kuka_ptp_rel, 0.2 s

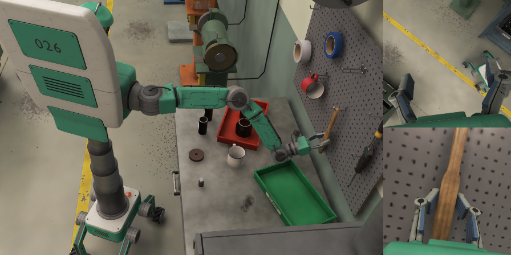R joints 92 62 -33 61 15 79 -158, 228 -1040 286, 38 -84 39, -92 -39 4, 29. L joints 166 -5 -25 143 79 -28 69, 371 352 332, 41 -14 -90, -30 -95 1, 116. Torso joints 460. Base. Camera -1051 -792 1494, 67 20 -71, 31 -95 2

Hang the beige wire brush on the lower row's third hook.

R: PTP_REL {A1 -0.11, A2 0.02, A3 0.24, A4 -0.05, A5 0.07, A6 0.11, A7 -0.06}
R: GRIP(57.6)
L: PTP_REL {A1 -0.03, A2 -0.02, A3 0.01, A4 -0.04, A5 -0.03, A6 -0.02, A7 0.06}
